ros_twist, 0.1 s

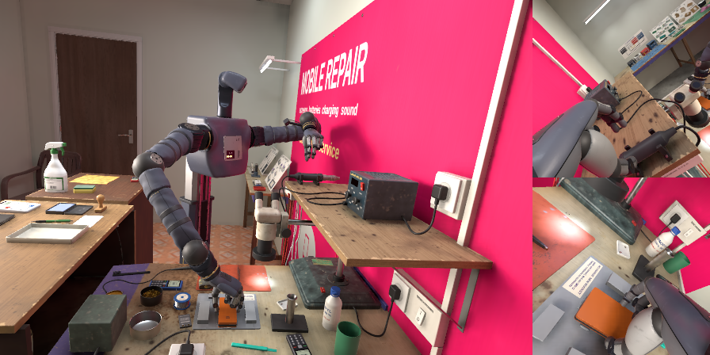R 521 -420 24, 1 0 -100, 73 68 1, 33, tips 15 13 124, 15 77 125, 6 44 63, -10 42 56, -22 42 51. L 490 60 469, 22 -25 -94, -63 70 -34, 46, tips 15 -16 124, 24 -77 126, 6 -77 125, -10 -40 66, -21 -39 59. Base. Camera 1062 -1046 630, -56 80 -21, 80 59 9

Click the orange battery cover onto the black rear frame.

right_twist: {linear: {x: 0.000, y: 0.000, z: 0.000}, angular: {x: 0.00, y: 0.00, z: 0.00}}
right_gripper: {position: 0.034}
right_thumb: {thumb_x: 0.000, thumb_y: -0.032, thumb_z: 0.001}
right_index: {index_x: 0.002, index_y: 0.031, index_z: 0.000}
right_middle: {middle_x: 0.000, middle_y: 0.000, middle_z: 0.000}
right_ring: {ring_x: 0.000, ring_y: 0.000, ring_z: 0.000}
right_little: {little_x: 0.000, little_y: 0.000, little_z: 0.000}
left_twist: {linear: {x: 0.000, y: 0.000, z: 0.000}, angular: {x: 0.00, y: 0.00, z: 0.00}}
left_gripper: {position: 0.046}
left_thumb: {thumb_x: 0.000, thumb_y: 0.000, thumb_z: 0.000}
left_index: {index_x: 0.000, index_y: 0.000, index_z: 0.000}
left_middle: {middle_x: 0.000, middle_y: 0.000, middle_z: 0.000}
left_ring: {ring_x: 0.000, ring_y: 0.000, ring_z: 0.000}
left_little: {little_x: 0.000, little_y: 0.000, little_z: 0.000}
cmd_vel: {linear: {x: 0.000, y: 0.000}, angular: {z: 0.00}}
